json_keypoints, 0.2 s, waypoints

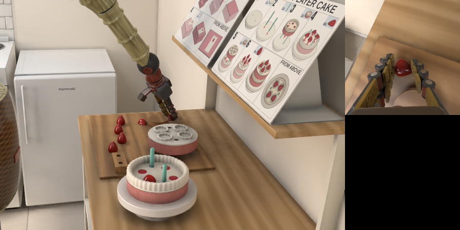R 695 479 922, 36 39 -85, 56 -82 -13, 32. Base. Camera 551 -1205 1611, 8 92 -38, 100 -7 4
{"arm": {"points": [651.5, 432.3, 1023.5, 680.4, 500.0, 925.1, 709.7, 457.1, 918.2]}, "base": [0.0, 0.0, 0.000]}

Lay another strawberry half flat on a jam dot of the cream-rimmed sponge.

{"arm": {"points": [631.5, 449.6, 1023.5, 660.8, 516.2, 924.8, 688.8, 475.3, 918.2]}}
